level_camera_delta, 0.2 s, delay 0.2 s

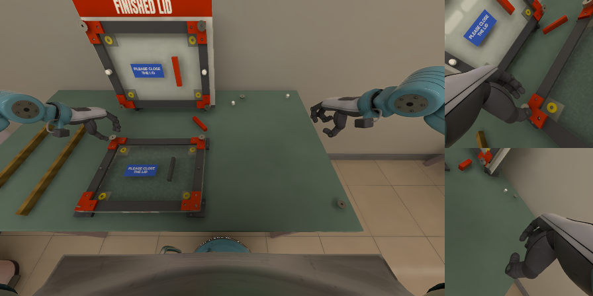R 317 360 332, 0 100 0, -31 0 95, 19, tips 17 24 106, 17 71 108, 6 44 74. L -415 419 360, 0 100 0, -39 0 -92, 32, tips 15 -23 124, 24 -70 125, 6 -70 125. Base. Head 0 55. Camera 500, 0 82 57, 100 0 0

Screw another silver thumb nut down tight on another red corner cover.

R500500500500500500501t500500500i500501500m500500500 L576485460500468499501t500501500i500500500m500500500 B500500500 E501500
